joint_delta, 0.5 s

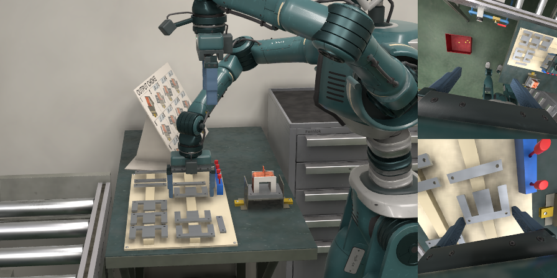R joints 80 42 -113 92 -102 64 -35, 456 -240 26, 0 -7 -100, -100 0 0, 104. L joints 134 46 -110 96 -59 100 -133, 430 234 442, 0 0 -100, 0 -100 0, 110. Torso joints 483. Base. Camera 515 1585 788, -6 -95 -31, -100 6 -1

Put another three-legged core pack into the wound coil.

R500500500499501501498457 B500500500
